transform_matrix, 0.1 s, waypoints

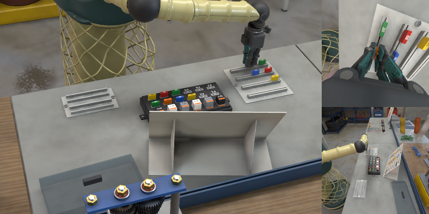R 685 277 50, 0 0 -100, 96 -27 0, 8. Base. Camera 1934 -1038 1336, -62 43 -66, 56 83 2
matrix: 0.266 0.964 -0.004 0.685 0.964 -0.266 0.004 0.277 0.003 -0.005 -1.000 0.050; gripper: 0.008
base: 0.000 0.000 0.000

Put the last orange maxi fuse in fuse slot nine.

matrix: 0.266 0.964 -0.002 0.686 0.964 -0.266 0.003 0.272 0.002 -0.002 -1.000 0.081; gripper: 0.000
